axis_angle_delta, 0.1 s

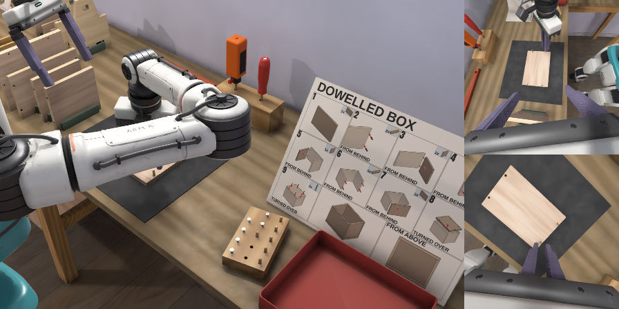R 436 -139 59, 3 2 -100, 43 -90 -1, 18. L 458 119 213, 4 -44 -90, -100 -9 0, 122. Base. Camera -192 -743 812, 65 40 -65, 54 -84 1

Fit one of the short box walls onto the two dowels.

right position: -0.9 -2.7 1.8; rotation: 0.51 -0.46 0.72 8.3
left position: 0.3 0.4 -0.2; rotation: 0.08 -0.02 -1.00 8.5; gripper: 8.2
base: 0.0 0.0 0.0
